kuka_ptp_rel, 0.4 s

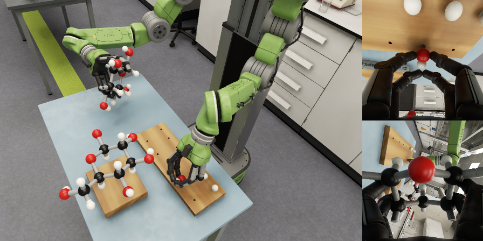R joints 13 18 4 73 139 -145 -49, 493 -53 167, -14 98 -16, -34 11 93, 92, tips 16 -58 146, 18 50 145, -18 51 145, -18 -51 145. L joints 16 -20 40 91 153 103 47, 507 301 58, 43 4 -90, -9 100 0, 21, tips 19 19 147, 18 -18 147, -18 -7 143, -18 7 143. Torso joints 733. Base. Camera 781 573 716, -47 -50 -73, -78 62 8

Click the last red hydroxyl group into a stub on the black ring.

R: PTP_REL {A1 0.76, A2 -2.53, A3 3.10, A4 6.00, A5 2.57, A6 -7.05, A7 -2.57}
R: GRIP(77.2)
L: PTP_REL {A1 0.24, A2 -1.34, A3 4.82, A4 1.81, A5 -2.79, A6 9.72, A7 -2.96}
L: GRIP(6.0)
